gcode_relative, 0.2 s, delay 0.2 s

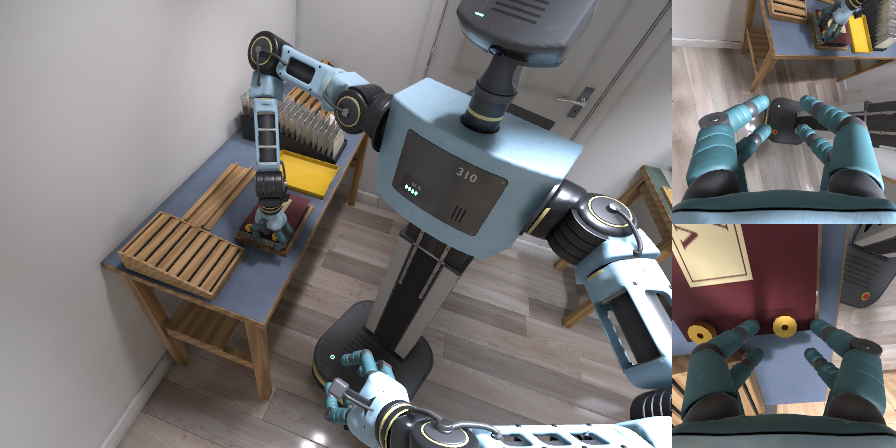R 218 -377 862, 0 0 -100, -29 96 0, 52, tips 19 -33 131, 19 35 131, -19 32 131, -19 -32 131. L 453 80 1113, -24 -63 -74, -90 -14 41, 31, tips 19 24 131, 19 -23 131, -19 -23 131, -19 23 131. Base. Camera 638 140 1667, -56 -39 -73, -66 74 11

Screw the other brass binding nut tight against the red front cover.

T1 G91 G1 X-10.0 Y-15.0 Z29.2 A0.0 B0.0 C0.0 S50.9
T2 G91 G1 X0.0 Y0.0 Z0.0 A0.0 B0.0 C0.0 S30.9
